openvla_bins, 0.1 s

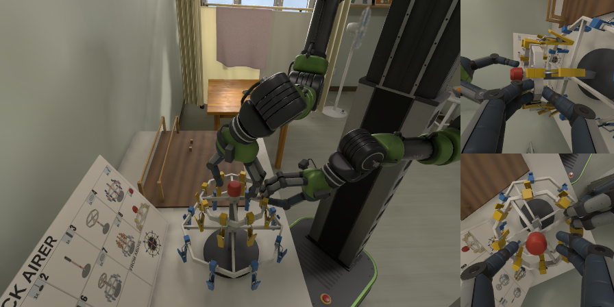R 11 75 588, -3 81 59, 92 25 -31, 59, tips 0 -39 145, 12 38 146, -12 38 147. L 91 102 618, -97 24 5, 23 78 59, 9, tips 0 14 144, 12 -12 146, -12 -12 146. Base. Camera 662, 3 -81 -58

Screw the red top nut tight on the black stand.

128 127 128 127 116 119 121 128 128 128 128 128 128 128 128 128 128 128 128 128 128 128 0 128 128 128 128 128 128 128 128 128 128 128 128
